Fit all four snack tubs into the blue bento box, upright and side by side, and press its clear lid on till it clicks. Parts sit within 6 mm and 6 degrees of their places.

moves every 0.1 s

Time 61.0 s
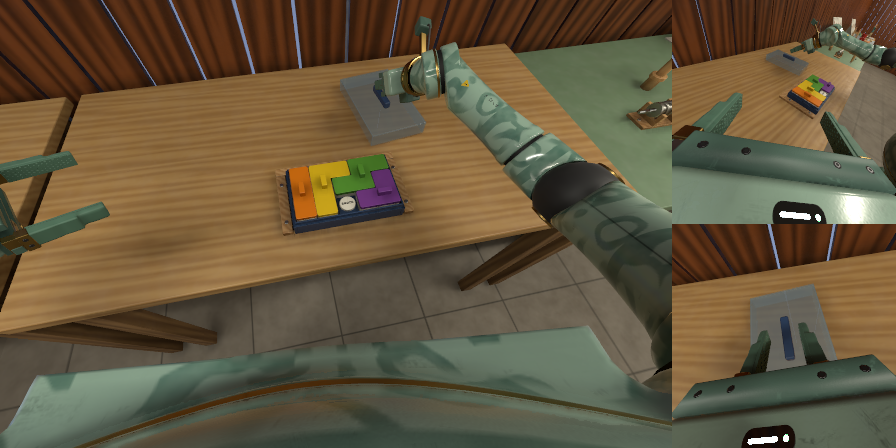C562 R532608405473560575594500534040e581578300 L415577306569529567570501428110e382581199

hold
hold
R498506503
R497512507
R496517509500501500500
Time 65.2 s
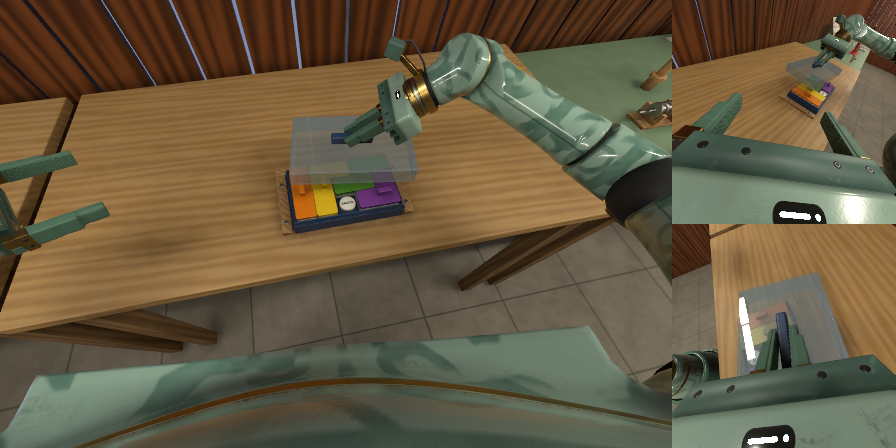C562 R505596344421561495493500600015e599571296 L415577306569529567570501428110e382581199

R489512464500485500500
R492517472500489501500
R496519486499494501500
R499517496
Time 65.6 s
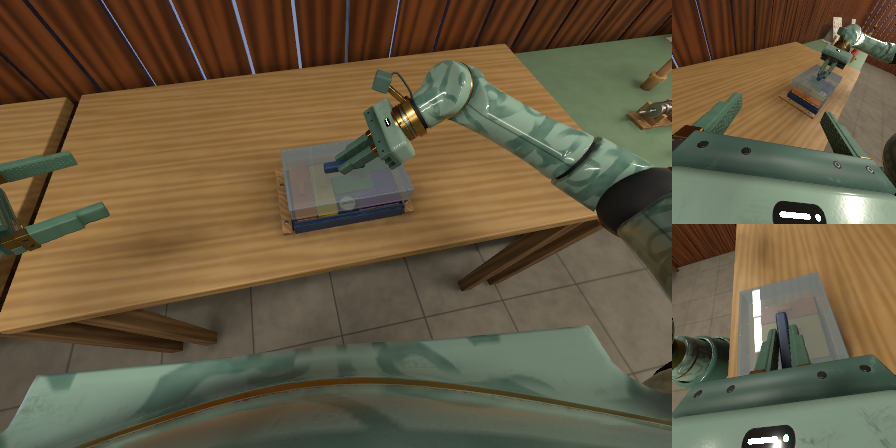C562 R502604335422560483480501598015e598574295 L415577306569529567570501428110e382581200

R500510500
hold
R501501500
hold
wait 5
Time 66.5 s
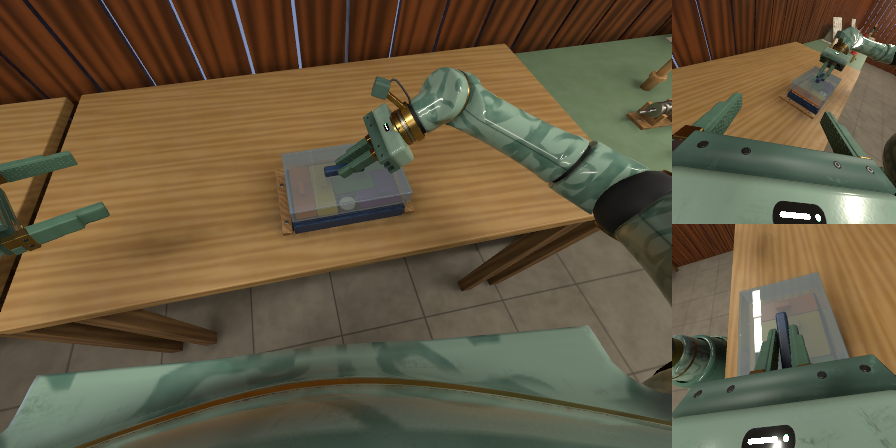C562 R502605335422560484480500598015e598575295 L415577306569529567570501428110e382581199

R499502500
R499503501501500500500
R499504501
R500506500
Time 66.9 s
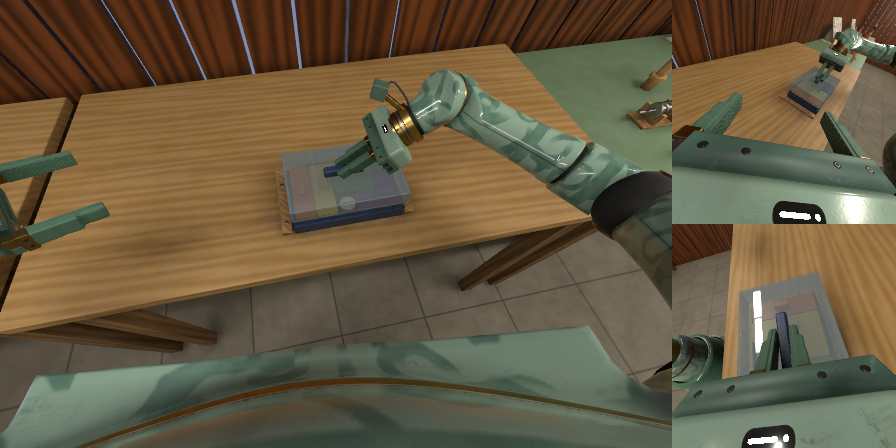C562 R502607335422560484480500598015e598575295 L415577306569529567570501428110e382581199

R500507499
R500507499
R500508500
R500508500
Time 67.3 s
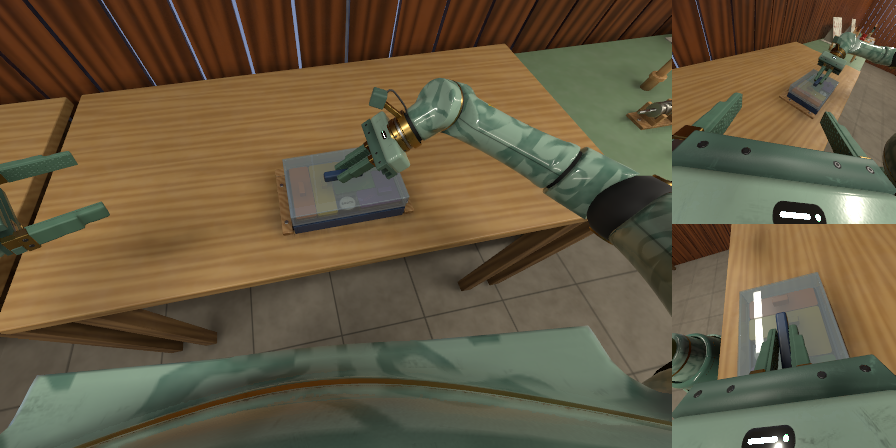C562 R502610335422560484480500598015e597576294 L415577306569529567570501428110e382581199

R500506500
R500503500
R500503500
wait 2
R500505500
R500508500
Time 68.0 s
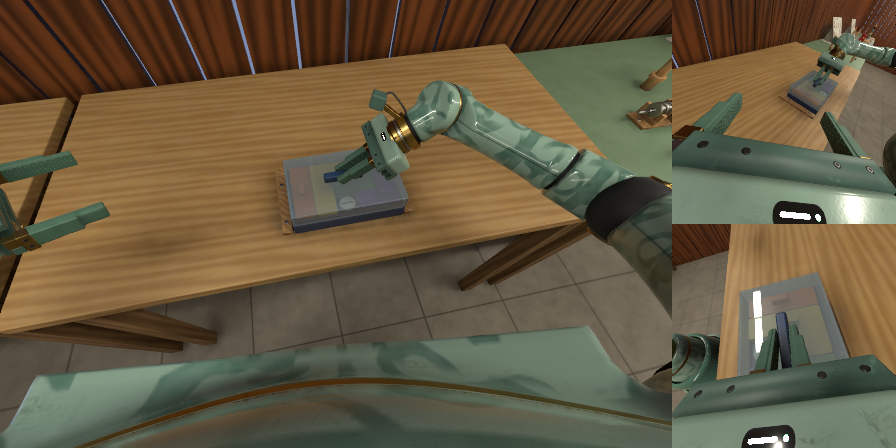C562 R502611336422560484480500598015e597577294 L415577306569529567570501428110e382581200

R500511500
R500514500
R500515500
R500516500
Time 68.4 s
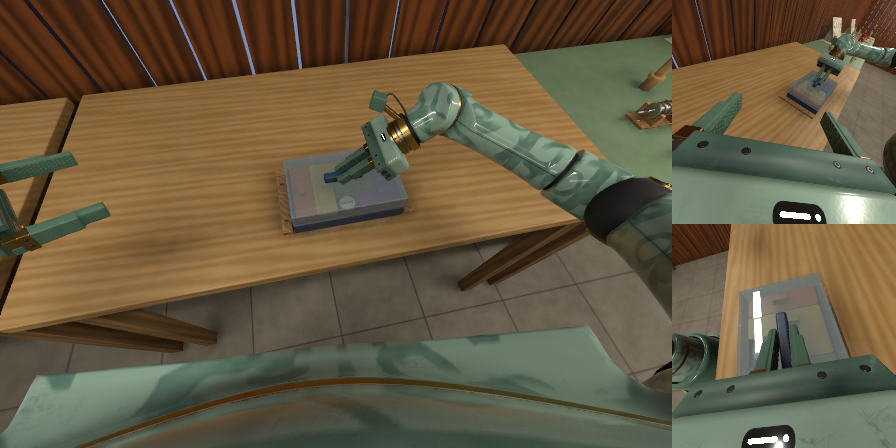C562 R502611336421560484480499598015e597577295 L415577306569529567570501428110e382581200

hold
hold
R500512500
R500508500
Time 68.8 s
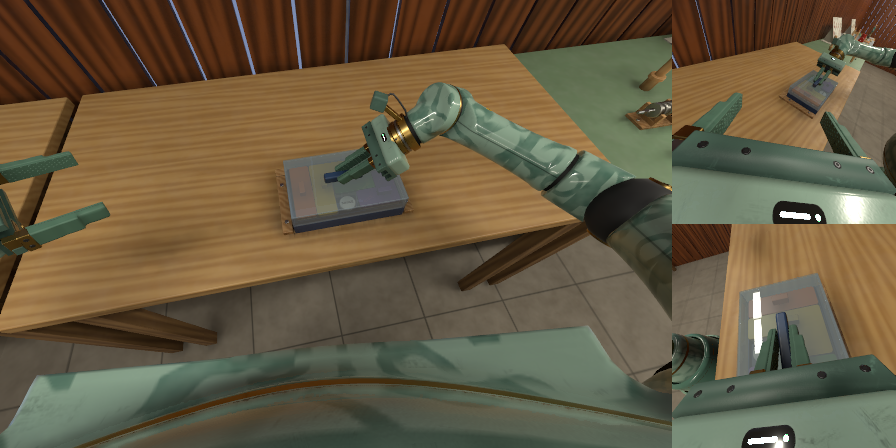C562 R502611336421559484480499598015e597577294 L415577306569529567570501428110e382581200

R500503500
R500498500
R500496500
R500495500
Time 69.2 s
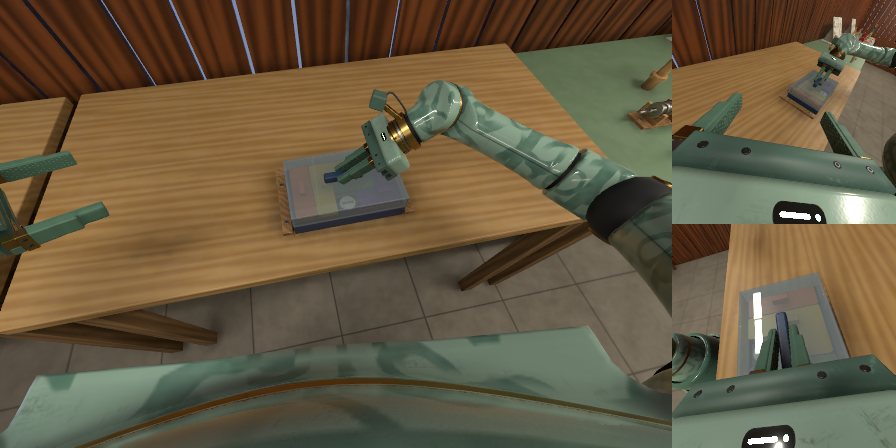C562 R502611335422560484480500598015e597577294 L415577306569529567570501428110e382581199

hold
hold
hold
hold
R500501499
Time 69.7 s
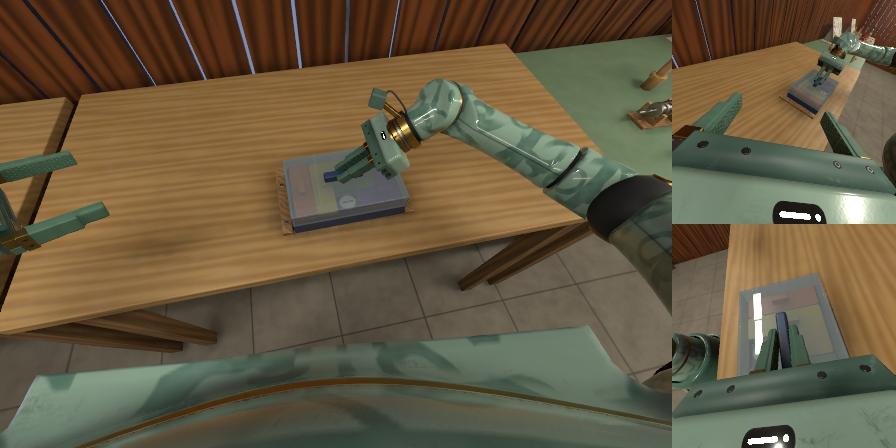C562 R502610335422561484480500598015e597576294 L415577306569529567570501428110e382581199

R500504499500500500524
hold
hold
hold
hold
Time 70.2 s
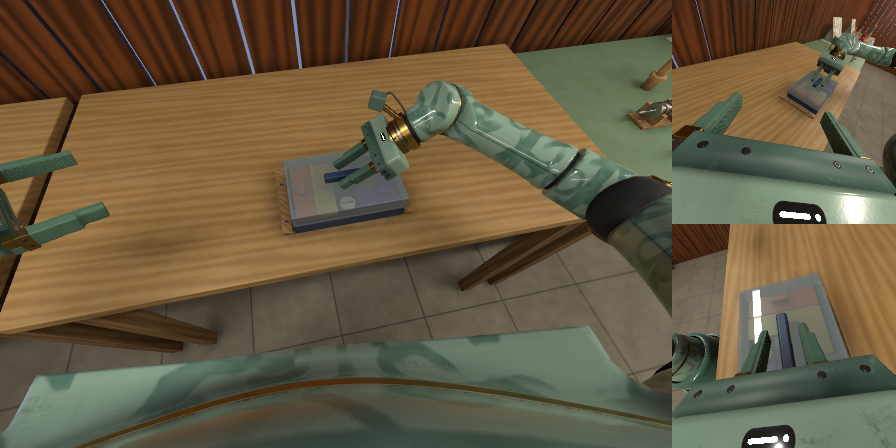C562 R502611335422561484480500598039e597577294 L415577306569529567570501428110e382581199

R501497500
R502491500
R505481500
R509474501
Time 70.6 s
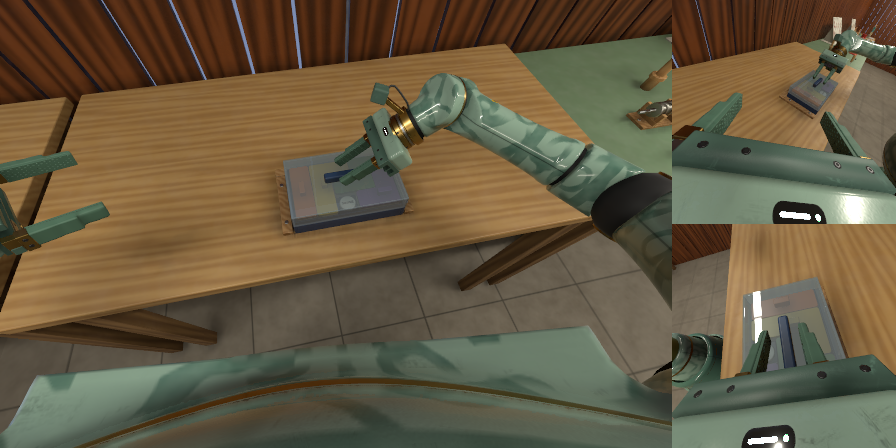C562 R503606335422561484480500598039e598575294 L415577306569529567570501428110e382581199

R517469503
R523467504
R526471504
R524478504
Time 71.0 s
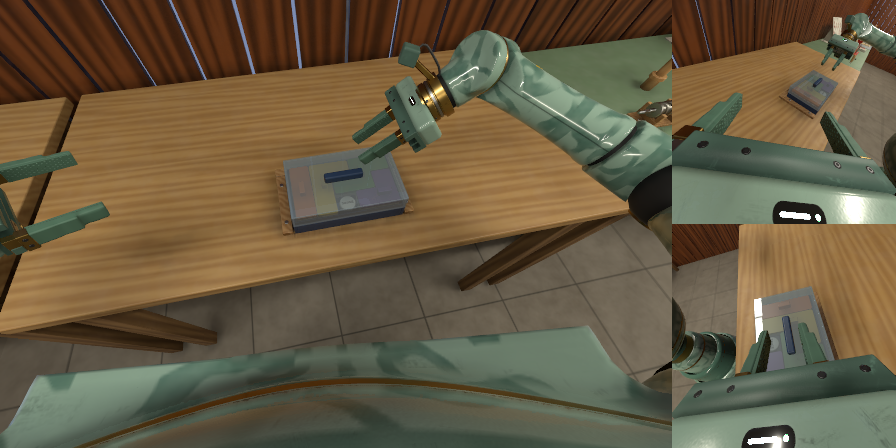C562 R512593337422561485480500598039e605568294 L415577306569529567570501428110e382581200

R516487503
R507495502
R502498501
hold
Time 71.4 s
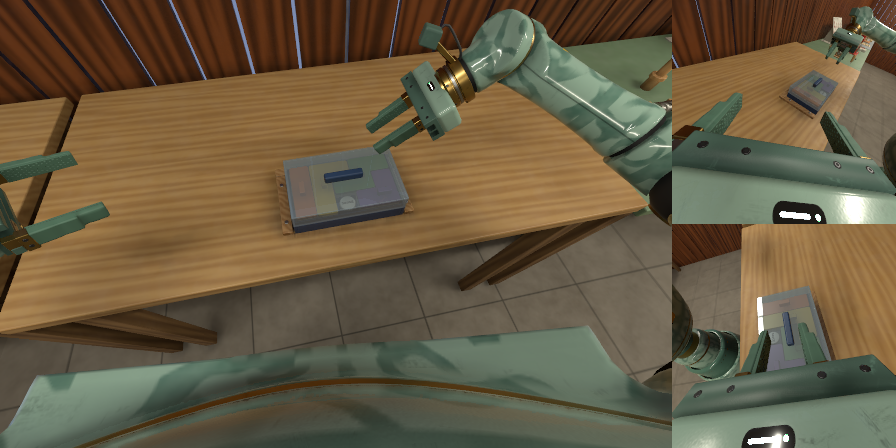C562 R517589338422561484480500598039e607565294 L415577306569529567570501428110e382581199

hold
hold
hold
hold
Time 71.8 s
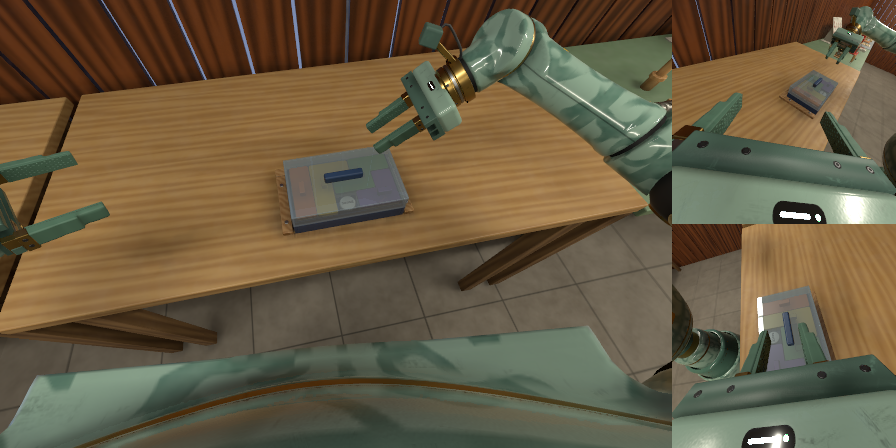C562 R517589338422561484480500598039e607565294 L415577306569529567570501428110e382581199

hold
hold
hold
hold
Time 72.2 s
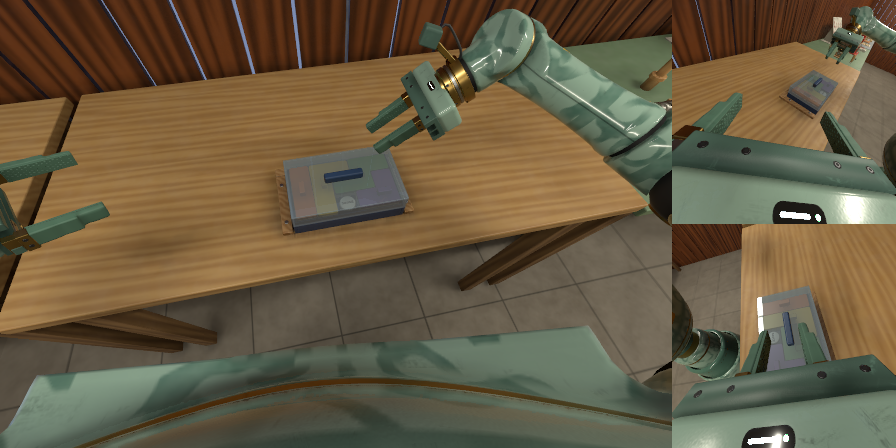C562 R517589338422561484480500598039e607565294 L415577306569529567570501428110e382581200

done
